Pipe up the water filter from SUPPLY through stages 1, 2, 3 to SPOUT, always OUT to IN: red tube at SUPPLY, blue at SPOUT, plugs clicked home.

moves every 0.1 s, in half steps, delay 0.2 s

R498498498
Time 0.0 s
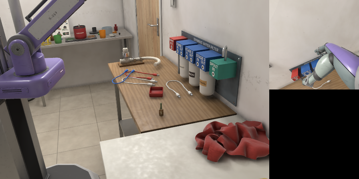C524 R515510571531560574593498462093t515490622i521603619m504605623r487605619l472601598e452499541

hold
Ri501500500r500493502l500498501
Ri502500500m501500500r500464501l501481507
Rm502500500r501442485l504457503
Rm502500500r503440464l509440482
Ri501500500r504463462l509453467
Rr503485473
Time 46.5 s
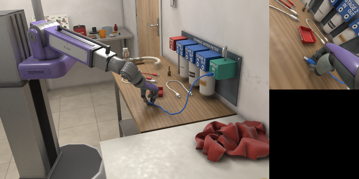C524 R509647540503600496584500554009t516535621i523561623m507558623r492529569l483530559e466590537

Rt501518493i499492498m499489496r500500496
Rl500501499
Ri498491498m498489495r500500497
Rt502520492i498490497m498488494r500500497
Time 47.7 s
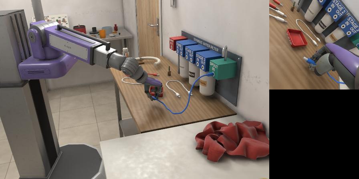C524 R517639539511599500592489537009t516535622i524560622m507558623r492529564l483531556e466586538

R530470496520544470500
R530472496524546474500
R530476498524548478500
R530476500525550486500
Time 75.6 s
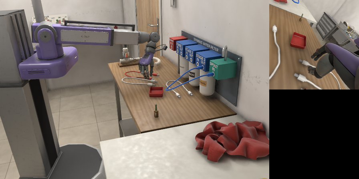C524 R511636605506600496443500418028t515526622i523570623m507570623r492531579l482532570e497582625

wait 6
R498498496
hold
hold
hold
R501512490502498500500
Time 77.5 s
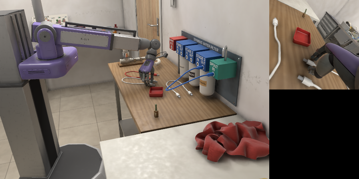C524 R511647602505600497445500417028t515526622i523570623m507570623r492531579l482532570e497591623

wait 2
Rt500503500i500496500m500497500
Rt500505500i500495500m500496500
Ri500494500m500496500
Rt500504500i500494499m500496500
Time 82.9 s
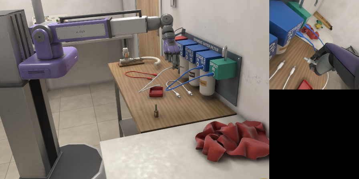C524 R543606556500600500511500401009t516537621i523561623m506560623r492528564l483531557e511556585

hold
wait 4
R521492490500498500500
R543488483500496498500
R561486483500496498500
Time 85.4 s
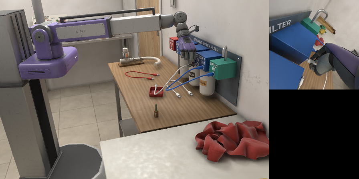C524 R563603554503600500516500401009t516537621i523561623m506560623r492528564l483531557e528554583

R506498502
R508498501
R510498503
R512498505
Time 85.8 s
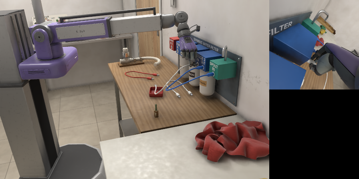C524 R564603555503600500516500401009t515537621i523561623m505560623r492528564l483531557e529554583

R496498500
hold
hold
hold
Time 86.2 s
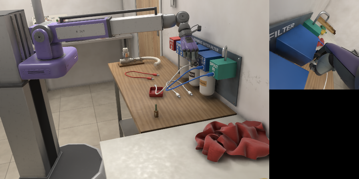C524 R565603555503600500516500401009t516537622i523561623m505560623r492528564l483531557e530554583

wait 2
R498498500t502526488i498486496m500486494r499501499l501500501
R502498502t506540474i496476491m499478487r499501500l501500502
R504498502t509548462i495470487m498472482
R506498504t507545466i494473488m498474484r500500499l501500501
R506498505t509549460i492470486m497470481r500500498l501500500
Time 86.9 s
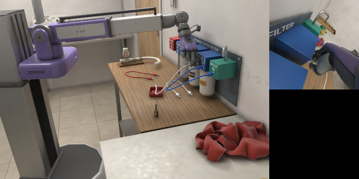C524 R565603555503600500516499401008t516537621i525561623m506560623r492529564l483531557e530554583

R508498505i494469486
R513500507
R517502511
R521502512502498498500
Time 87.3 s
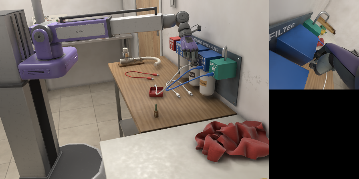C524 R565603555503600500515499401007t515538621i524561623m506559623r492529564l483531557e531554584

R523502514
R523502516
R519502515i495467485m498468480
hold
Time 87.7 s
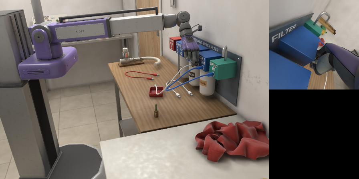C524 R567603556503600500515500401006t514540621i523562623m505561624r492529564l483531557e533554584

R517502515
hold
hold
R509502509
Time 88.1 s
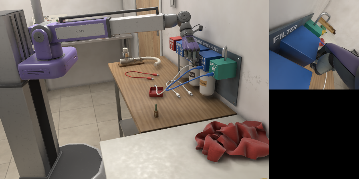C524 R567603556502600500515500401006t514540621i523562623m505561624r492529564l483531557e533554585

R500500504
R494498498
R492498497
R492498499
hold
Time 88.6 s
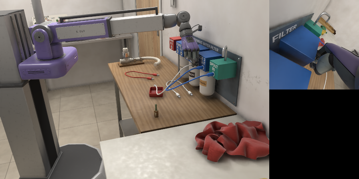C524 R566603556503600500516500401006t516540621i524562623m506560624r492529564l483531557e531554584

hold
R496496498 B500500500
hold
hold
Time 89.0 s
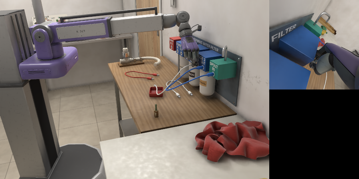C524 R566603556503600501516500401006t517539621i524562623m507560624r492529564l483531557e531554584

hold
R498498498
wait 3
Rt509547461
Rt505536477i496477492m498479488r499500503l501500503
Rt500508495i499495498m499497496r499501509l501499507
Rt498488500i500507500m499509499l500501509
Rt498486501i499508500m499510499l500501506
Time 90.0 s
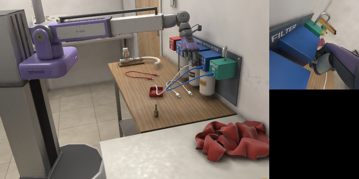C524 R566603556503600501516500401007t517539621i525562623m507560624r492529565l483531557e531554584

Rt498485501i499508500m500510500r500501503l500501504
Rt499494501i499503500m500503500r500501503l500500502
Rt500499500r500501503l500500502
R496496498r500501502l499500502
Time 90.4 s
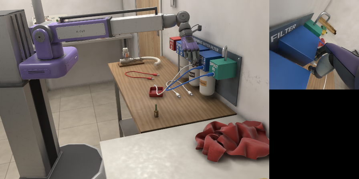C524 R566603556503600501516500401029t515526622i525570623m506570622r491530574l483531565e531554583

R486492495i500499500l499501504
R473486492t500501500
R453474488
R441466489500498498500
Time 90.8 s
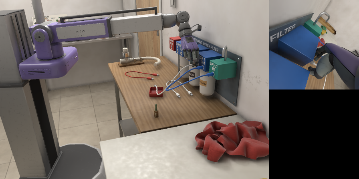C524 R565602555503600501516500401030t515525622i524570623m506570622r491531577l482531568e530553583

R446468502495484486500
R461476519490472473500
R469490533483466463500
R471504536481464457500
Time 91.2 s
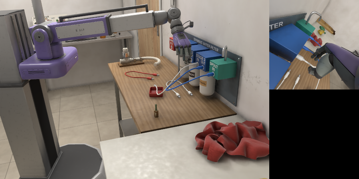C524 R555596555510599499524496403029t515526622i524569623m506570622r491532578l482532570e511550584

R469514543477462458500
R468522549475462464500
R469532559474458478500
R469542563473456492500
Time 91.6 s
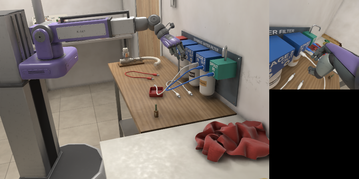C524 R550597562536593491542475413029t515526622i524569623m506570622r491532578l482532570e492558589

R469550565472456502500
R469554563475456508500
R471556561477458518500
R474554552482462530500
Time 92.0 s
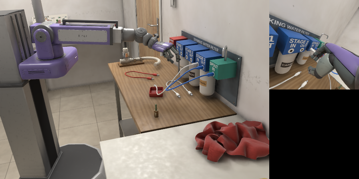C524 R545605575548587486563455437029t515526622i524569623m506570622r491532578l482532570e476572596

R478552546485466541500
R477552542488466547500
R477552540490468549500
R475552536492470547500
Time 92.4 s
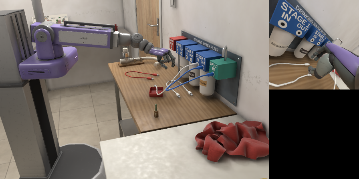C524 R539617587534593485586463464029t515526622i524569623m506570622r491532578l482532570e472577599

R474550532495472541500
R476546526496476530500
R479536518497484518500
R483524509499490508500
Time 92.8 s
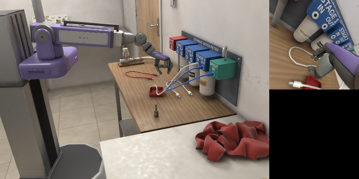C524 R532630596504598483599494489029t515526622i524569623m506570622r491532578l482532570e478578602

R490510503
hold
hold
hold
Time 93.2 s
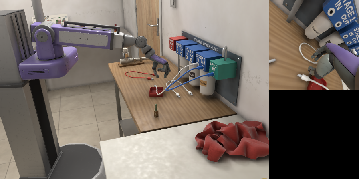C524 R529635598499598481600500496029t515526622i524569623m506570622r491532578l482532570e477580602

B496497500
B485490500
B474483500
R494494496502500500500 B470480500
R498498498 B476484500
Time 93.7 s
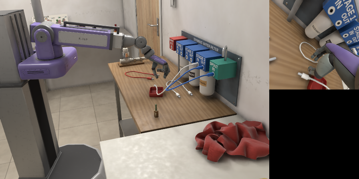C524 R526635596499598481600500496029t515526622i524569623m506570622r491532578l482532570e471580598

B489492500
hold
hold
hold
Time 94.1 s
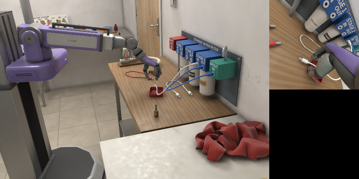C524 R516634590499598482600500496029t515526622i524569623m506570622r491532578l482532570e465580594

hold
R508508501492504499500
R517522507484506499500
R517536507486504501500
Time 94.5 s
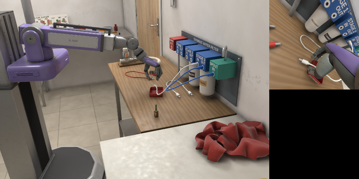C524 R517635590499598482600500496029t515526622i524569623m506570622r491532578l482532570e466581596

R508540503492502501500
R504534500
R500526498
R498516498
